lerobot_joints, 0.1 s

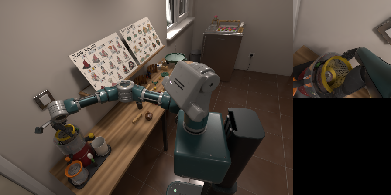R joints 96 11 -85 59 59 -84 62, 723 -13 1053, -4 -5 -100, 97 -26 -2, 95, tips 15 -10 124, 24 100 125, 6 101 126, -10 43 56, -22 42 51. Torso joints 667. Base. Camera 89 354 1661, 26 -73 -63, -96 -24 -12
{"j1.pos": 96.2, "j2.pos": 11.2, "j3.pos": -85.1, "j4.pos": 59.0, "j5.pos": 58.9, "j6.pos": -84.0, "j7.pos": 61.6, "grip.pos": 99, "thumb_x.pos": 15.0, "thumb_y.pos": -9.9, "thumb_z.pos": 123.7, "index_x.pos": 24.0, "index_y.pos": 100.2, "index_z.pos": 125.4, "middle_x.pos": 6.0, "middle_y.pos": 100.5, "middle_z.pos": 125.7, "ring_x.pos": -9.7, "ring_y.pos": 42.9, "ring_z.pos": 55.6, "little_x.pos": -22.0, "little_y.pos": 42.2, "little_z.pos": 51.1, "t1.pos": 667.4, "forward.pos": 0.0, "left.pos": 0.0, "turn_left.pos": 0.0}

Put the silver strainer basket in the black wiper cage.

{"j1.pos": 95.6, "j2.pos": 11.4, "j3.pos": -85.2, "j4.pos": 59.4, "j5.pos": 58.5, "j6.pos": -83.7, "j7.pos": 61.9, "grip.pos": 84, "thumb_x.pos": 14.9, "thumb_y.pos": 6.3, "thumb_z.pos": 126.7, "index_x.pos": 23.1, "index_y.pos": 90.8, "index_z.pos": 127.3, "middle_x.pos": 6.1, "middle_y.pos": 93.5, "middle_z.pos": 126.2, "ring_x.pos": -9.8, "ring_y.pos": 43.1, "ring_z.pos": 55.3, "little_x.pos": -21.7, "little_y.pos": 42.2, "little_z.pos": 51.2, "t1.pos": 667.5, "forward.pos": 0.0, "left.pos": 0.0, "turn_left.pos": 0.0}
